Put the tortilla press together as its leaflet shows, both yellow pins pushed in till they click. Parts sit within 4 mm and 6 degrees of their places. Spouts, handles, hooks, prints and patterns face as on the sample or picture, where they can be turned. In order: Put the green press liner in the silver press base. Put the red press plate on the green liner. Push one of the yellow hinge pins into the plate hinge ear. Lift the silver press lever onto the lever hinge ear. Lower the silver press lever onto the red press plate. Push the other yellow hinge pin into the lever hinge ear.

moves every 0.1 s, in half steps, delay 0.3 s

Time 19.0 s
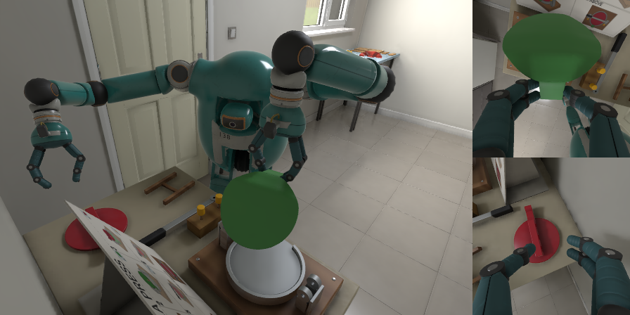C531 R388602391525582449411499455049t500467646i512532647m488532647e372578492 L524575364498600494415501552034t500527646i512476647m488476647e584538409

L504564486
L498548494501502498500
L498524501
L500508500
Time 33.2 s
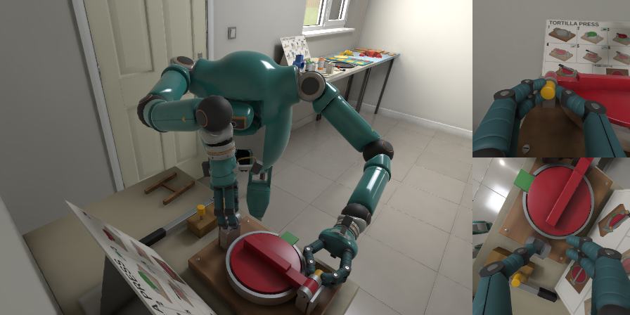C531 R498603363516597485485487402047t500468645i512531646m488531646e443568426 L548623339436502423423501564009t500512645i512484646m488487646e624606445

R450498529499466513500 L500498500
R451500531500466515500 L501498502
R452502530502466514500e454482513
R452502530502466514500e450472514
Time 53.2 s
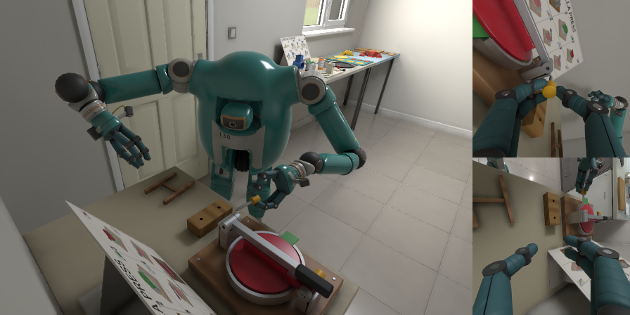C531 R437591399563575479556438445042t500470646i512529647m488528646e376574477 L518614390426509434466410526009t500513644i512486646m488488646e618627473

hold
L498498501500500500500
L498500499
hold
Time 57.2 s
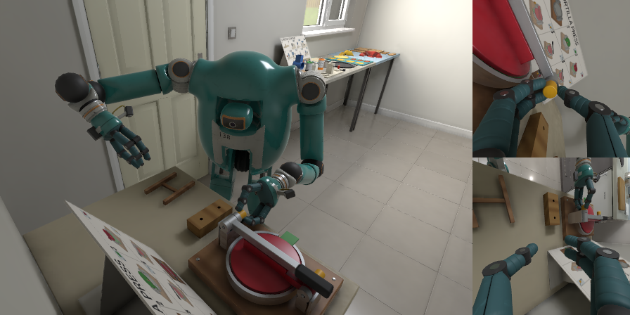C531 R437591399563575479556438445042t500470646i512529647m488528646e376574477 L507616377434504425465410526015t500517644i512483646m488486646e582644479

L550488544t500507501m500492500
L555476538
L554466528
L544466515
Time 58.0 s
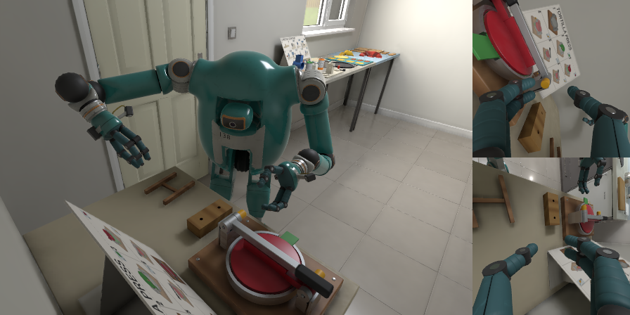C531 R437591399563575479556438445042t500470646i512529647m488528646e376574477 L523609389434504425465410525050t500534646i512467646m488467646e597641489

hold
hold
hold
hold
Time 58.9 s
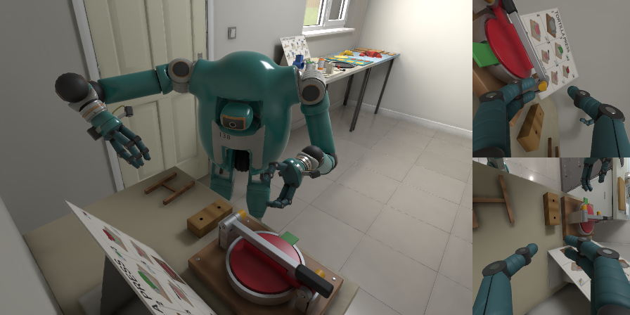C531 R437591399563575479556438445042t500470646i512529647m488528646e376574477 L525607389434504425465410525050t500534646i512467646m488467646e599640488

done
